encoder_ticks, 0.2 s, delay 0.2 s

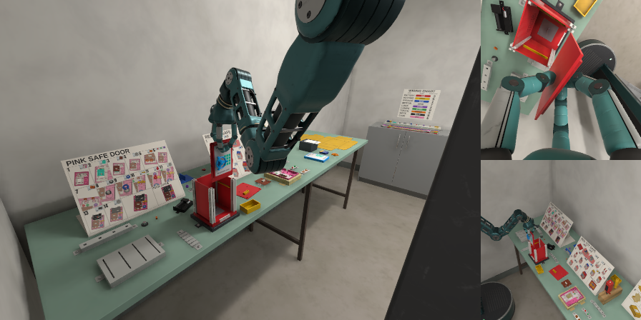R joints 18 30 110 18 -102 163, 527 -113 322, 0 1 -100, -99 -14 0, 4, tips 0 -17 152, 6 4 151, -6 3 151. Torso joints 822. Base. Camera -96 319 559, 72 -60 -35, -63 -77 1
2257,2386,3294,2248,889,3905,4,0,-17,152,6,4,151,-6,3,151,822,0,0,2048

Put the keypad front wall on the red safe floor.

2256,2379,3286,2239,901,3899,0,0,-4,145,-6,-4,143,9,-5,142,822,0,0,2048
